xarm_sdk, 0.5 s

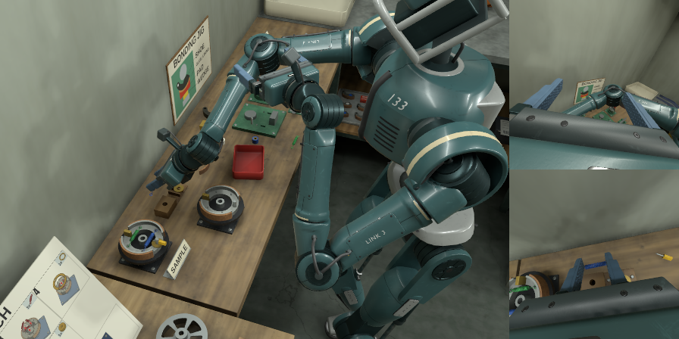R 650 -123 910, 64 -27 -72, -39 -92 -1, 39. L 376 -55 1298, 40 -91 -7, -92 -40 2, 110. Base. Camera 492 860 1888, -8 -71 -70, -99 10 0
right.set_servo_cartesian([650.3, -122.7, 910.3, -179.6, -44.1, -23.3])
right.set_gripper_position(303)
left.set_servo_cartesian([375.9, -55.0, 1298.2, 164.0, -85.8, -50.4])
left.set_gripper_position(850)
base.move(0.0, 0.0, 0.0)

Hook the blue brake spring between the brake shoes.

right.set_servo_cartesian([533.4, -76.5, 921.0, -180.3, -43.9, -23.6])
right.set_gripper_position(259)
left.set_servo_cartesian([375.9, -54.9, 1298.1, 164.1, -85.8, -50.4])
base.move(0.1, 0.0, 0.0)
